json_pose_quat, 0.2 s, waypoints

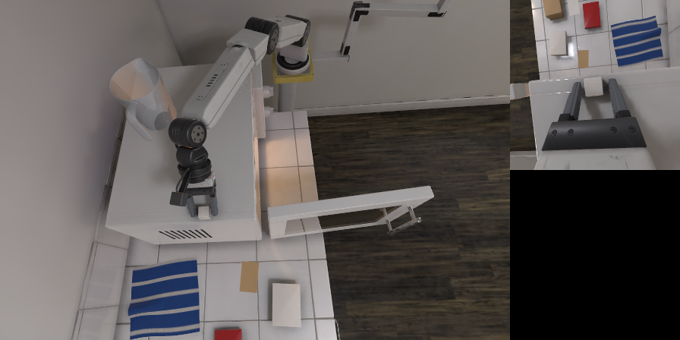R 766 -274 318, 62 1 -78, 1 -100 0, 40. Camera 932 -120 898, -41 -5 -91, 3 100 -7
{"arm": {"position": [0.766, -0.274, 0.318], "rotation": [0.001, -0.944, -0.007, -0.331], "gripper": 0.040}}

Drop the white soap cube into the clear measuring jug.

{"arm": {"position": [0.761, -0.274, 0.328], "gripper": 0.000}}
